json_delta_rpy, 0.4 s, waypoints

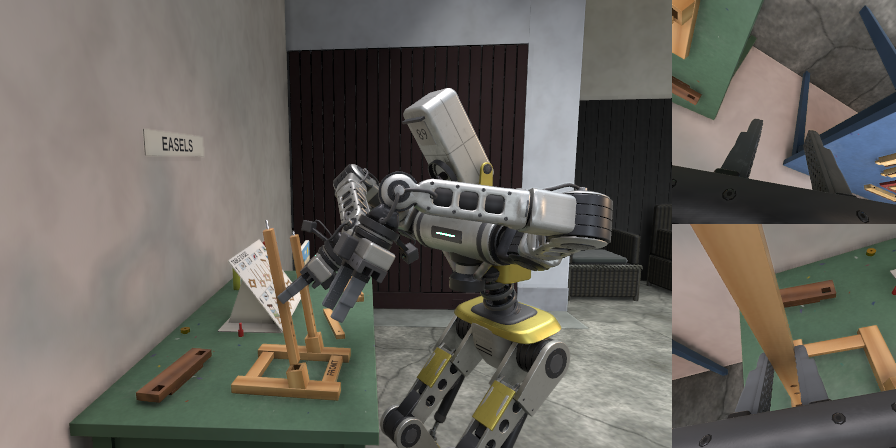R 560 14 911, 65 -42 -64, -55 -84 -1, 23. L 573 278 964, 48 -14 -87, 19 98 -5, 44. Base. Camera 875 893 1198, -44 -89 -14, -89 45 -1

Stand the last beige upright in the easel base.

{"right": {"position": {"x": -2.5, "y": 0.3, "z": -16.6}, "rotation": {"roll": 0.0, "pitch": 0.0, "yaw": -0.4}, "grip": 0.00}, "left": {"position": {"x": 0.1, "y": -0.1, "z": -0.3}}, "base": {"forward": -0.1, "left": 0.0, "turn_left": 0.0}}
